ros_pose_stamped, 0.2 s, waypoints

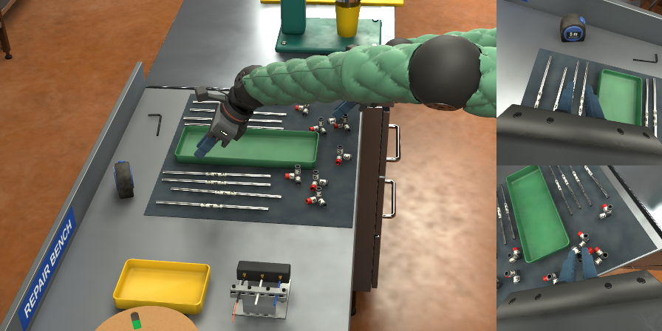R 864 456 960, 53 33 -78, 54 -84 0, 12. L 932 801 973, 43 43 -79, 71 -70 0, 21. Camera -308 1536 1990, 66 -46 -60, -59 -80 -5
right_pose: {position: {x: 0.8642, y: 0.4556, z: 0.9602}, orientation: {x: -0.905, y: -0.264, z: -0.320, w: 0.091}}
right_gripper: {position: 0.0122}
left_pose: {position: {x: 0.9318, y: 0.8014, z: 0.9732}, orientation: {x: -0.874, y: -0.366, z: -0.296, w: 0.123}}
left_gripper: {position: 0.0207}

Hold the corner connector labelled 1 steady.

right_pose: {position: {x: 0.8964, y: 0.4192, z: 0.9689}, orientation: {x: -0.883, y: -0.333, z: -0.309, w: 0.119}}
right_gripper: {position: 0.0003}
left_pose: {position: {x: 0.9317, y: 0.8014, z: 0.9734}, orientation: {x: -0.874, y: -0.366, z: -0.296, w: 0.123}}
